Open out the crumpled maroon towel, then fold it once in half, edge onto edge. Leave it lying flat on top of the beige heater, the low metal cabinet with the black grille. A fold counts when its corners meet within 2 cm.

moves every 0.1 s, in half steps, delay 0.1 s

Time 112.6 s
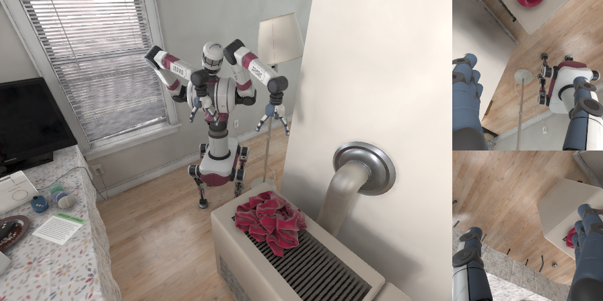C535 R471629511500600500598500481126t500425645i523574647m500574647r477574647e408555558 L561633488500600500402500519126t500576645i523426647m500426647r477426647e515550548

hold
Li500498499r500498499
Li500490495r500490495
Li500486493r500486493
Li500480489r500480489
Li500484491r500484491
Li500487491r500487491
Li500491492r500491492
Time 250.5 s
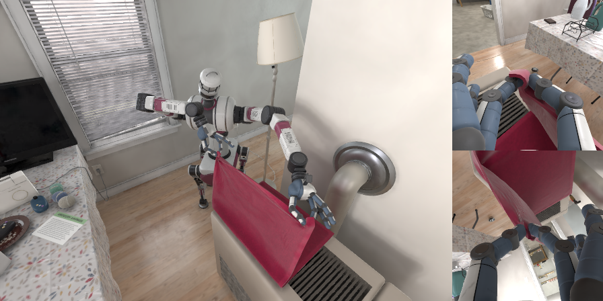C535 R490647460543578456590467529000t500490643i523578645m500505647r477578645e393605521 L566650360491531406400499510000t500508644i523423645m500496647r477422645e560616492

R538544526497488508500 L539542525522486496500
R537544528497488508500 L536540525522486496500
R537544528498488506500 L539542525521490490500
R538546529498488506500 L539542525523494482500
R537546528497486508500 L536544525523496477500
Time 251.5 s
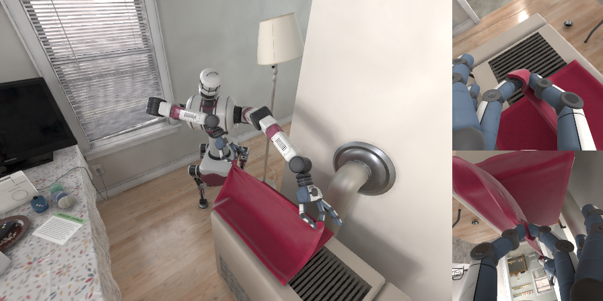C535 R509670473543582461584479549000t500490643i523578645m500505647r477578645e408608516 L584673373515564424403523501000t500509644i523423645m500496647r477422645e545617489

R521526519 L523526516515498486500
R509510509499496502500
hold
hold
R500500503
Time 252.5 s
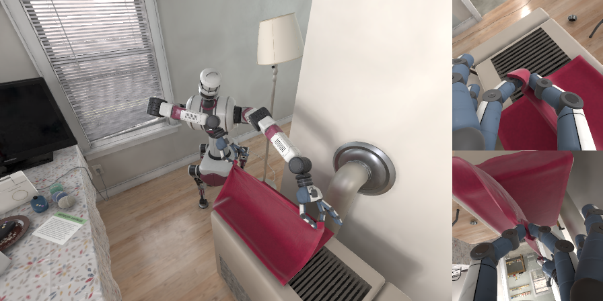C535 R508669472543582461585479549000t500490643i523578645m500505647r477578645e408609515 L583672373514563423402522500000t500509644i523423645m500496647r477422645e544618488

R455444471506516492500 L463444472472504527500
R455442471506516492500 L462446471472506527500
R455442471503516492500 L461444473473508521500
R455442471503514492500 L459442471474510513500e538498512
R453444470503514492500 L457442470473514508500e540508506
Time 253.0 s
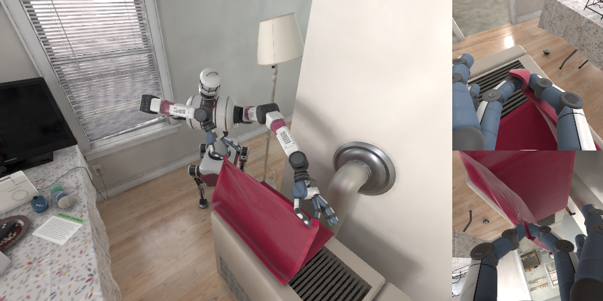C535 R496655464543580457589471535000t500490643i523578645m500505647r477578645e398606519 L572657365499544410400502502000t500508644i523423645m500496647r477422645e553612492

R452444471501514491500 L460444470472516505500e542520503
R453444470501514491500 L462446471472516502500e539528496
R453444470501512491500 L462444471472514502500e531534495
R448448469501512491500 L463446472473512503500
R445450467501512488500 L465448473474510506500
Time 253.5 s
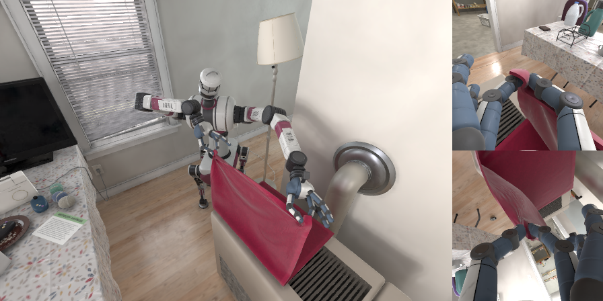C535 R484641456544577454590463524000t500490643i523578645m500505647r477578645e391604522 L561643358485522404401501515000t500508644i523423645m500496647r477422645e561617493

R447450468501512488500 L466448476474508506500
R450454470500512490500 L469452478475508504500
R468472480 L481470485483506503500
R487488494
L503496500497500500500
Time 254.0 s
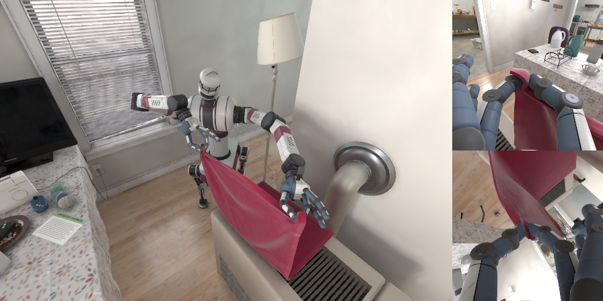C535 R473631449546574450588456517000t500490643i523578645m500505647r477578645e384605525 L553632353479505402402500521000t500508644i523423645m500496647r477422645e561625489

hold
hold
L501500498
R505504503 L506504502501498498500
R520514517499496504500 L518514510508496499500
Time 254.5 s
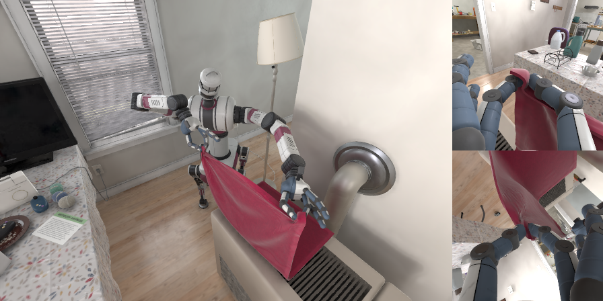C535 R473631449546574450588456517000t500490643i523578645m500505647r477578645e384605525 L553632353479504402402500521000t500508644i523423645m500496647r477422645e561626489

R537526528500492507500 L531524519516496499500
R543532533501490508500 L536530522519496497500
R543536533501492508500 L536532522519494497500
R542538531499490509500 L536534522519492497500
R542538531499490509500 L539538525519490497500
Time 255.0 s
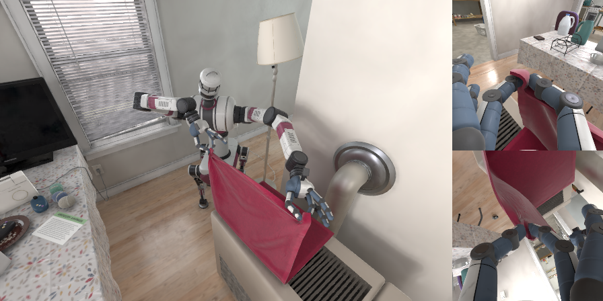C535 R482639455544576453590462523000t500490643i523578645m500505647r477578645e388604524 L560640358483518403401500517000t500508644i523423645m500496647r477422645e564619492

R540540530500490507500 L538540526521488498500
R538542529500490507500 L538542526521486498500
R537544528500488507500 L538542526522486496500
R537544528500488507500 L538544526524486497500
R537546528500488507500e526508487 L538542526521486498500
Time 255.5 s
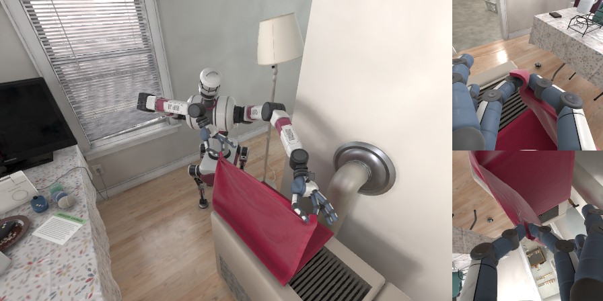C535 R493651463543579457589469532000t500490643i523578645m500505647r477578645e395605521 L571652365495538408400500506000t500508644i523423645m500496647r477422645e558611494

R537546528499490509500e524510487 L538542526521488495500
R538544529497488508500 L539544527522492489500
R535544530498486506500 L536546525524494480500
R534544528497486505500 L537544524523494477500
R535544530495486507500 L537542524523496477500
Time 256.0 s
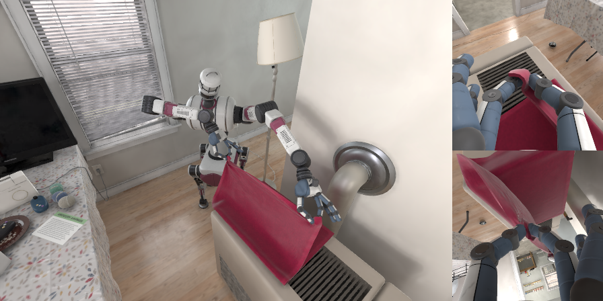C535 R502661469543581459587474541000t500490643i523578645m500505647r477578645e401607518 L579662371505553416400509500000t500508644i523423645m500496647r477422645e552610493

R537544528497486508500 L539544525522496479500
R537546528497486508500 L536544525522496479500
R535546530498486506500 L536546525523496477500
R531538526498488506500 L534540521519496479500
R519522515498492503500 L522524513511498488500
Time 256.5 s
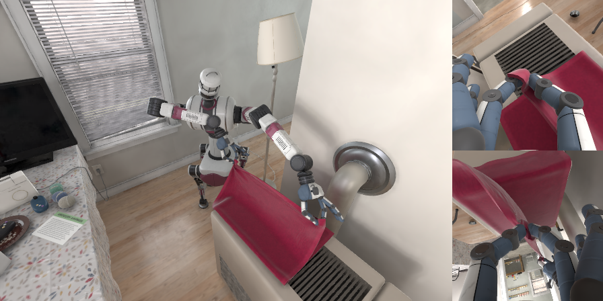C535 R511673476543582462583481552000t500490643i523578645m500505647r477578645e409609515 L588674377518567428404528501000t500508644i523423645m500496647r477422645e545615489

R507508507
L503498502501498498500
L503500502501498498500
L504502501
hold
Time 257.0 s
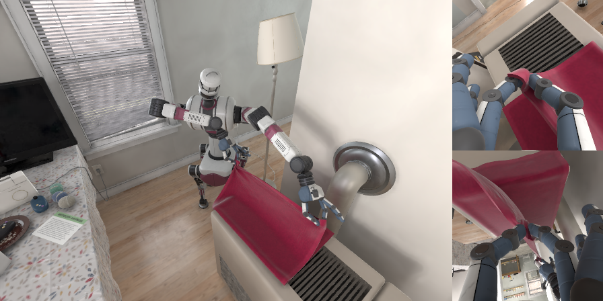C535 R512675477543582462582482554000t500490643i523578645m500505647r477578645e411610515 L590676379521568430405531501000t500508644i523423645m500496647r477422645e543617488

hold
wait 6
Re496516492
R500500503e489548478
Re486576468
Re488588468
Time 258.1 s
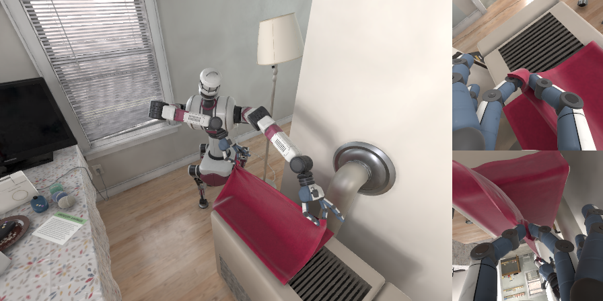C535 R512675477543582462582482554000t500490643i523578645m500505647r477578645e410614512 L590676379521568430405531501000t500508644i523423645m500496647r477422645e543617488

Re495590472
Re502592477
Re508592481
R502502501e515590486 L506502502
R514516512499492502500e518568491 L516516509505500496500
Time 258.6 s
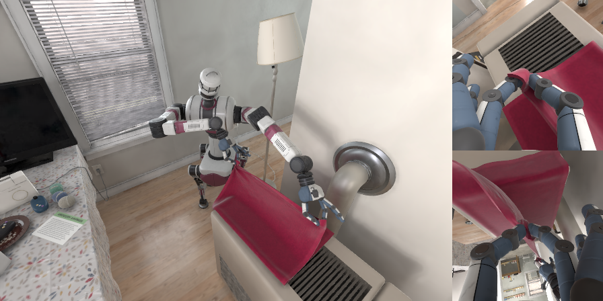C535 R512675477543582462582482554000t500490643i523578645m500505647r477578645e409637506 L590676378521568430405531501000t500508644i523423645m500496647r477422645e543617488

R527534521495486504500e522540496 L527532517510498492500
R533544526494482505500 L534542521512498489500
R534546528494480505500 L536544522512498489500
R534546528494478505500 L536546522512498489500
R535548530494478505500 L534546521512498489500
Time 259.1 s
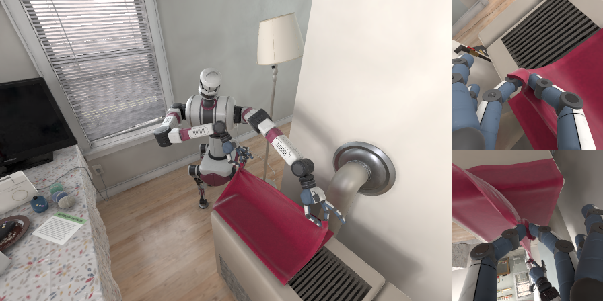C535 R519684482545582465575487565000t500490643i523578645m500505647r477578645e415650504 L596685383527573437407537504000t500508644i523423645m500496647r477422645e544622487

R535548530495480504500 L533544523512498489500
R535544530495480504500 L533544523514498490500
R531542526493480503500 L532542520514498490500
R529542525493482503500 L531542519515498489500
R526540523494484501500 L526538518515500489500
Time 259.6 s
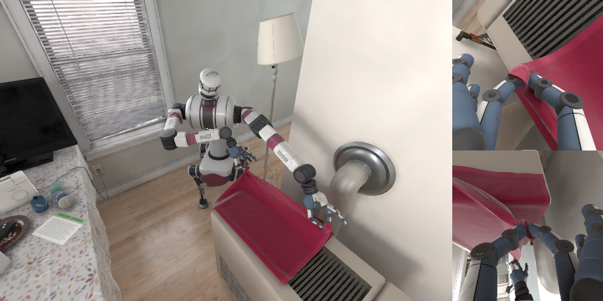C535 R528696488548582468563494578000t500490643i523578645m500505647r477578645e421655505 L604697388534577446411544508000t500508644i523423645m500496647r477422645e544629485

R524538522496484502500 L525536517516500491500
R522534520496484502500 L524536514516498491500
R519534518494484501500 L521536512514498490500
R519532515496486499500 L519532511513500492500
R516530516497490500500 L518528510509500494500
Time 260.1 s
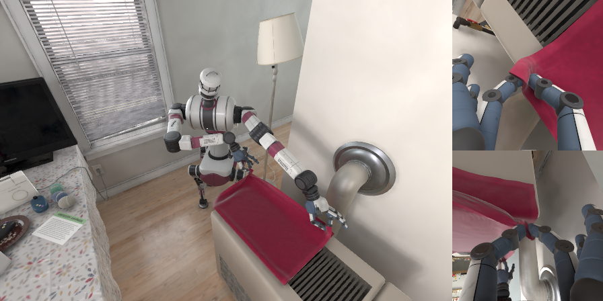C535 R533705492550581470553498585000t500490643i523578645m500505647r477578645e424659505 L609706392540581456414549513000t500508644i523423645m500496647r477422645e546637483

R512526514497492500500 L516526509505500496500
R509524511496492499500 L511524508505500496500
R510524510496492499500 L511524505505500496500
R510522510498492499500 L511524505505498496500
R507516507500494500500 L509516504
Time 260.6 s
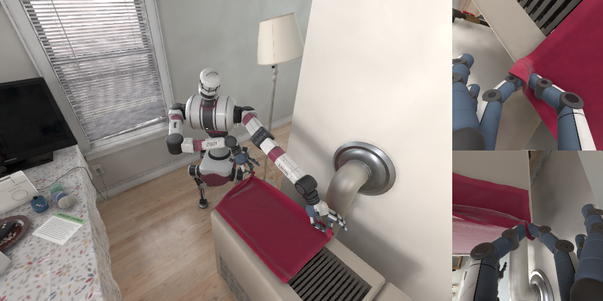C535 R536712495552580471547501589000t500490643i523578645m500505647r477578645e427663506 L611712394542582461416552517000t500508644i523423645m500496647r477422645e548644483

L506504502501500498500
hold
hold
hold
R502516504500502497500 L506496502t500473483m500543465
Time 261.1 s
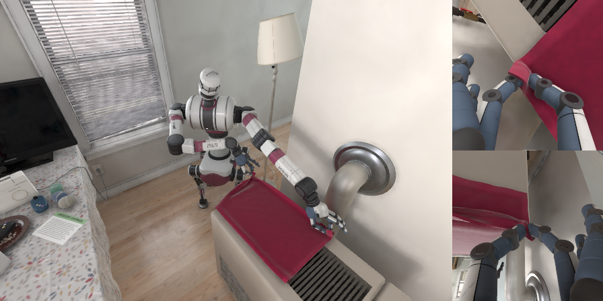C535 R537714496553580472545501590000t500490643i523578645m500505647r477578645e427664506 L612715394543582462416552517000t500508644i523423645m500496647r477422645e548646483

R504532505499504494500 L506494502t500483490i500493497m500530478r500494497
R504540505500506493500 L506494502t500506499i500486492m500500495r500486492
R503542502500508493500 L506492499t500522501i500481489m500476499r500481489
R506542499499508492500 L506492499t500525502m500472500
R508540496499510492500 L506492502t500525502i500488492m500472500r500489492
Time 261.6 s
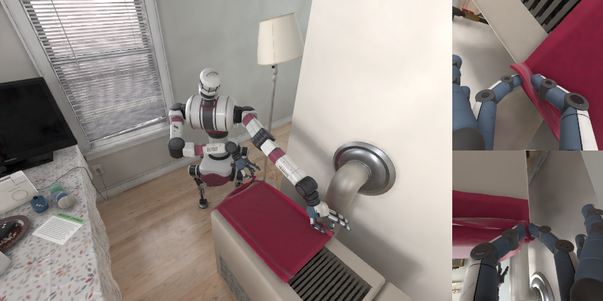C535 R538722496555577469549499587000t500490643i523578645m500505647r477578645e427670507 L612713394543582462416552517014t500518644i523408637m500486646r477407637e549645483

R510538492498512489500 L504494501t500512500i500492493m500487500r500493494
R512538489498512489500t500525486i500499500m500458468r500499500 L503494500t500505500m500497500
R512540489498512489500t500520489m500464475 L503494500
R512536489498510489500t500515493i500497501m500471482r500498501 Li500496496
R507522493499506492500i500499500m500471483 L500496500i500496496
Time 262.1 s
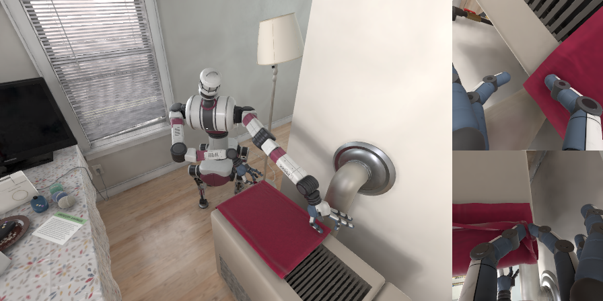C535 R541733493559571462558496581000t500490643i523577645m500505648r477577645e428681511 L613711394543582462417552517048t500534645i523401632m500468646r477398630e549645483

Rt500518491m500467479 L500498500t500499500m500501500
R500502500t500513494m500474485
Rt500512495i500501500m500475486r500500499
Rr500501499 Lt500499500
Ri500501500 L494496498497498500500t500505500i500496496m500494500
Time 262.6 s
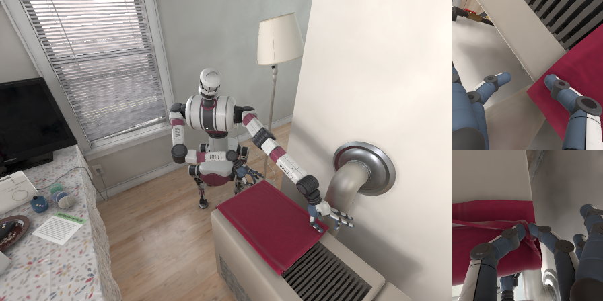C535 R542734493560570461559494580000t500490644i523576646m500506648r477575646e428685513 L613711394544582462417552517046t500533645i523401633m500469647r477398629e549644483

L472484495485496504500t500513500m500486500
L447470495473494511500t500522500m500478500e438434501
Rr500501500 L435468499468492512500t500524500m500474500
L434478500468490514500t500530500i500496496m500472500
L434490503470488518500t500524500m500476499
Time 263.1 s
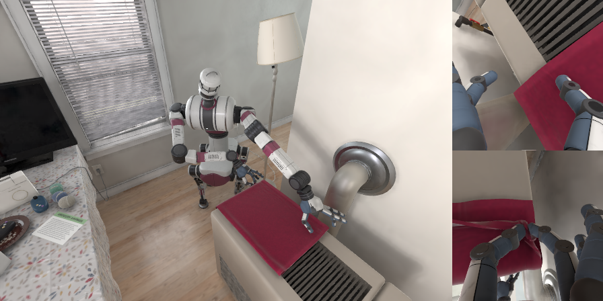C535 R542734493560570460559495580000t500490644i523577646m500506648r477577645e428685512 L603706393540576449413548503090t500553645i523401633m500445647r477398629e539633483

L435496506473488521500m500485499
L434500508474488523500
L435504509474488523500t500505499i500496496
L435506509472486522500
L434504508472486522500
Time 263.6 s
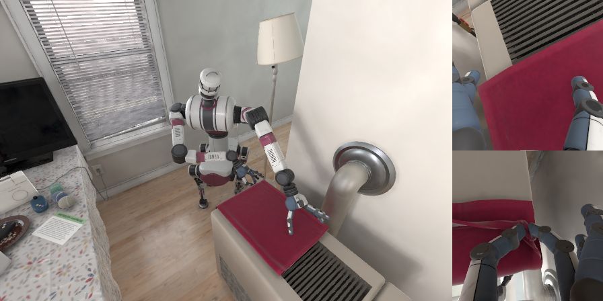C535 R542734493560570461559494580000t500490644i523577646m500506648r477578645e428685512 L585705395533568435406529482126t500574645i523402633m500426646r477398629e540617488

L435504506472488522500
L438504505475490522500i500496496
L445508508479490517500
L453514511484492509500
L464522514489492502500
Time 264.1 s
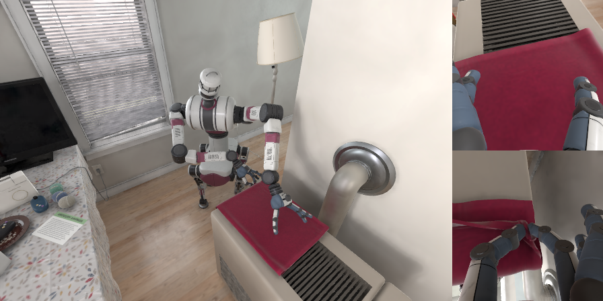C535 R542734493560570461559494580000t500490644i523577646m500506648r477578645e428685512 L569707397531558424406508468126t500576645i523402633m500426646r477398629e558613493

L470526515493494500500i500496496
L473528518496494499500
L477526516497494498500
L486516510
Li500496496
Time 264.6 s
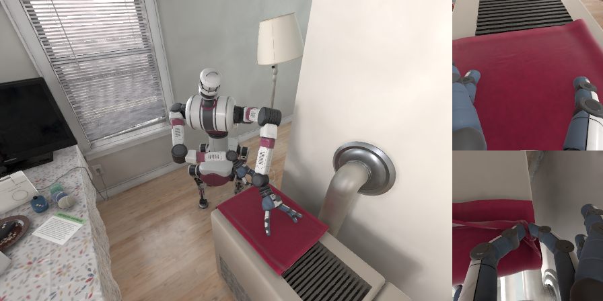C535 R542734493560570461559494580000t500490644i523577646m500506648r477578645e428685512 L562713401536553423408507462126t500576645i523402634m500426646r477398629e555617491

hold
hold
R498500499 L501502498
R496496499 L501508498
R494492498 L500516500i500496497
R491492499 L500520500
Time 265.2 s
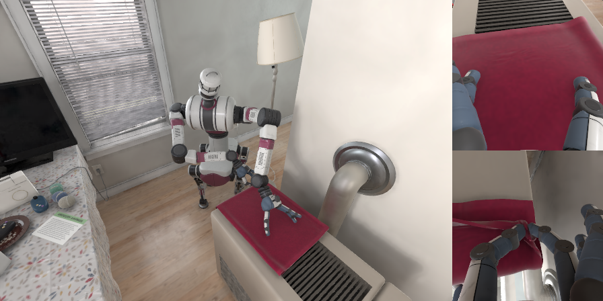C535 R541734492560570461559494580000t500490644i523577646m500506648r477578645e427685512 L562714401536553423408507462126t500576645i523403634m500426646r477398629e555619490

R493490500 L502518497
R496484499 L504510491i500496496
R496480499 L506504485
R497478498498500499500e495484494 L509504480i500496497
R497476498e495484494 L510504478
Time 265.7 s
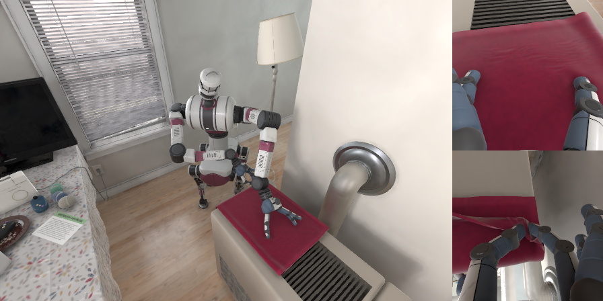C535 R540731492560570460559495580000t500490644i523577646m500506648r477578645e425683511 L562717399535553423408506462126t500576644i523401632m500426646r477397629e555622489

R497474498500500497500e495486494 L510502478t500499501
R496474499500500497500 L510502475t500498501i500499499
R496474499 L510502475500502497500
R497476498498500499500 L510502478
R500484497 L508502486t500498501
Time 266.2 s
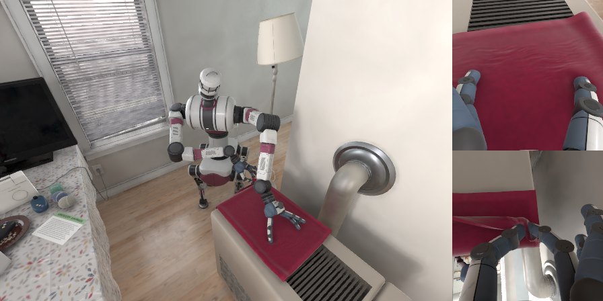C535 R539724492561568460559494580000t500490644i523577646m500506648r477578645e424679510 L564717393535553423408507463126t500576645i523397629m500426646r477397629e554624488

hold
hold
L501504498t500498501
hold
R500500500 L502504497
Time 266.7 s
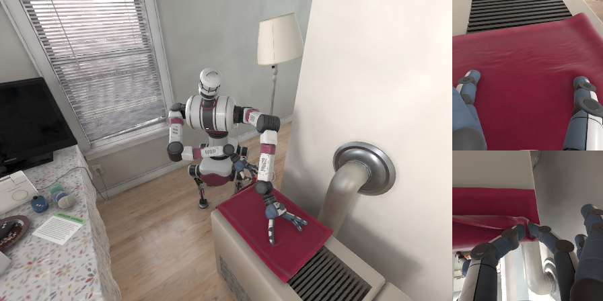C535 R538722492561568459559495580000t500490644i523577646m500506648r477578645e423679509 L565717391535553423407507463126t500576645i523398629m500426646r477397629e554625487

R501492496500500497500 L505504489
R503482492 L509504480
R502478490 L510504475500502500500r500501501
R505478489498500499500 L511504474
R506480487 L511504474501502498500
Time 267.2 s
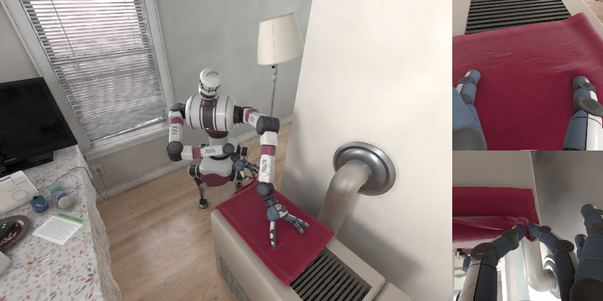C535 R539719491562567459559494580000t500490644i523577646m500506648r477578645e423677509 L567717388534553422407506464126t500576645i523398629m500426646r477397629e554627487

R508482486498500499500 L508504474501502498500
R507486483498500499500 L510504475
R508488481500500497500 L513504475501502498500
R509490480 L513504475t500498500
R510490482498500499500 L512504476501502498500
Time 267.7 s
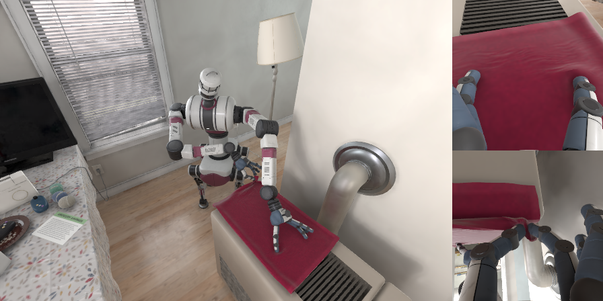C535 R541714487563565458559494580000t500490644i523577646m500506648r477578645e424675508 L569717382533553422406506465126t500576645i523398629m500426646r477397629e553632485

hold
L502504494r500501501
R500500500
hold
Lt500499501
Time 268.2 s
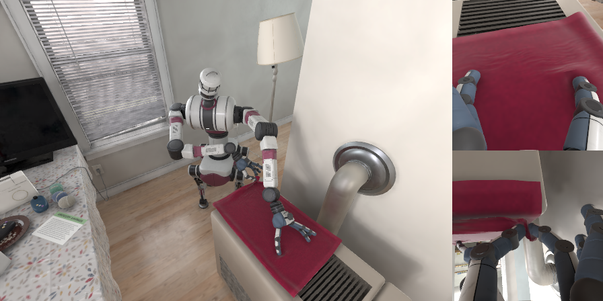C535 R542713485563565458559494580000t500490644i523577646m500506648r477578645e425674508 L570717379532553422406507466126t500575645i523398629m500426646r477397629e552634485

R502500497 L502504497t500500501
R505502489500500497500 L506504487
R510502482 L512504479500502500500
R512502476500500497500 L513504475
R513500478497500498500 L514504476
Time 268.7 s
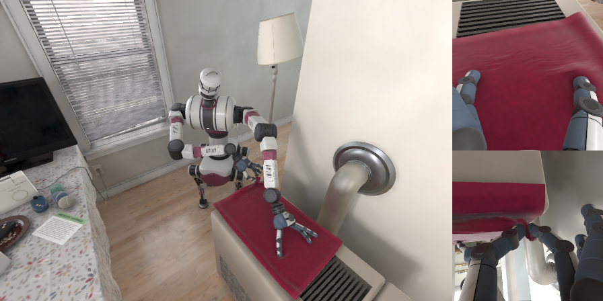C535 R543713483564564458559494580000t500490644i523577646m500506648r477578645e426674508 L571717376531553421406506467126t500576645i523398629m500426646r477397629e551636484

R510502478 L513504475500502497500
R509502480500500497500 L513504478
R511502481500500497500 L514506480501502498500t500498500
R510502482497500498500 L509504480r500501501
R511502484497500498500 L508504481
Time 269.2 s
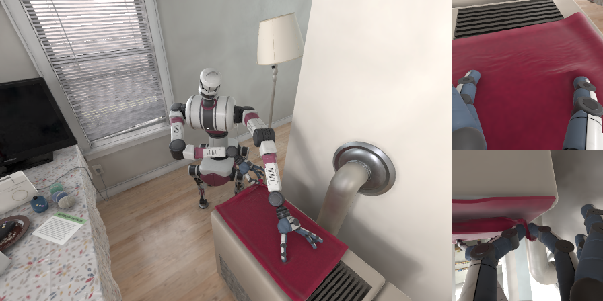C535 R546713477566562457559494581000t500490644i523577646m500506648r477578645e429674509 L575717370530553421405507469126t500576645i523398629m500426646r477397629e548644483

R509504484 L508504481498502499500t500498501r500502501e488532496
R508504486500500497500 L507504483e500532500
R505502489 L505504482501502498500e513536502
R505502493 L507506483501502498500t500498501
L510506485
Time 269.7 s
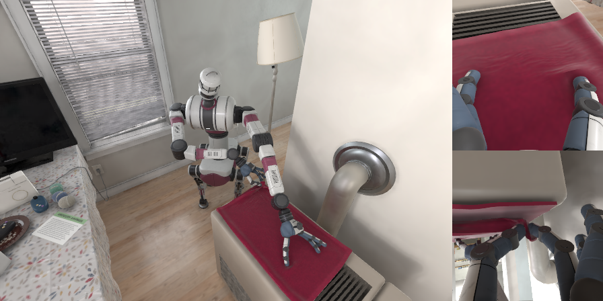C535 R548714473567560456559494581000t500490644i523577646m500506648r477578645e430675509 L576717366529553420405506470126t500575645i523398629m500426646r477398629e548650483

R500500500 L509504491
Lr500501501
L503504500
hold
Lr500500501
R500504500t500508496i500504498m500482489r500504498 L502498501
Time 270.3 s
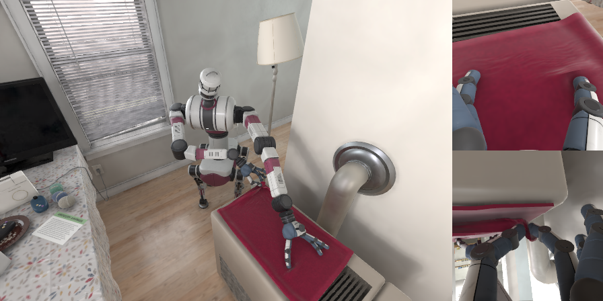C535 R548714473567560456559494581000t500490644i523577646m500506648r477578645e431675509 L578717364528553420405506471126t500576645i523398629m500426646r477398629e551655483

R502508501t500494500i500514492m500501496r500514492 L500490503503498500500
R500510503t500482501i500519489m500520499r500520488e503520507 L498484503
R500508503t500479501i500518489m500524499r500515491e501526508 L495478507r500500499
R499506502t500479501i500513491m500524500r500513491e500520507 L494476513502500501500t500501500r500499499
R500504500t500489500i500508493m500513500r500508493e500508503 L493476517503498502500
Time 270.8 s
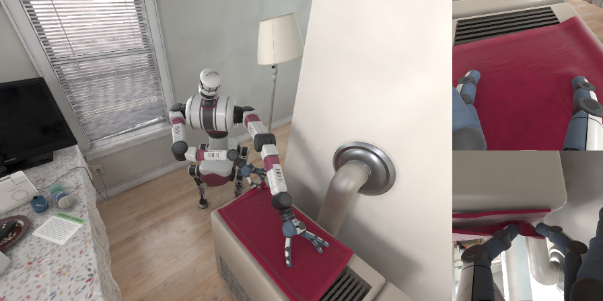C535 R548716473567560456559494581037t500472645i523598633m500527647r477597634e431679510 L577712366529554421405507470126t500574646i523398629m500426646r477399630e550647483

Rt500495500m500504500 L493476520506496502500
Rt500499500i500503497 L491476523
L490474525503498502500
R499500502 L492474526503498502500
L492476526504496501500
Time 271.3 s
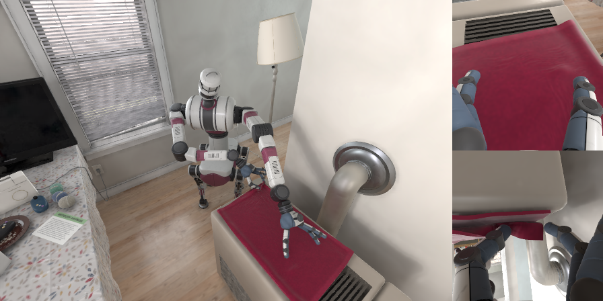C535 R548716474567560456559494581045t500467645i523599632m500531647r477602629e431679511 L575706371529557423405506468126t500576645i523398629m500426646r477397629e547635484

L492476526504496501500
Ri500504496 L492482519
Rt500501500 L499492509
R500502500
hold
